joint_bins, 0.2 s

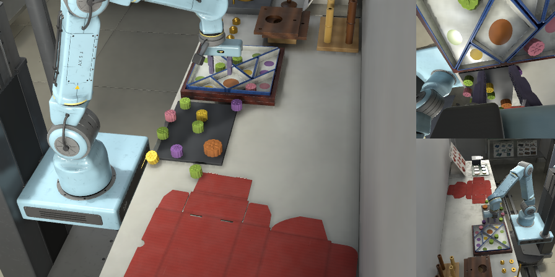R joints -4 10 32 109 -26 74 -74, 401 211 89, -1 0 -100, 100 2 -1, 38. Torso joints 290. Camera 694 -1077 942, -19 75 -64, 98 20 -6

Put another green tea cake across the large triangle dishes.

148 110 118 147 141 122 96 133 128
